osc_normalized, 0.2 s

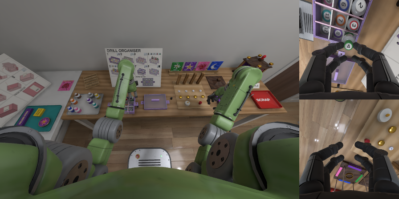R 408 -424 118, 0 0 -100, 88 48 0, 26, tips 18 -21 146, 18 21 147, -18 21 147, -18 -21 147. L 509 112 87, 1 0 -100, 97 26 1, 18, tips 18 15 147, 18 -19 147, -18 -12 146, -18 14 146. Base. Camera 101 -2 685, 52 -1 -85, -2 -100 0

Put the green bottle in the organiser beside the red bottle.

[0.000, 0.000, 0.000, 0.000, 0.000, 0.000, 0.59, 0.000, 0.000, 0.000, 0.000, 0.000, 0.000, 0.000, 0.000, 0.000, 0.000, 0.000, 0.000, 0.008, 0.003, -0.025, 0.000, 0.000, 0.000, 0.97, 0.000, 0.000, 0.000, 0.000, 0.000, 0.000, 0.000, 0.000, 0.000, 0.000, 0.000, 0.000, 0.000, 0.000, 0.000]
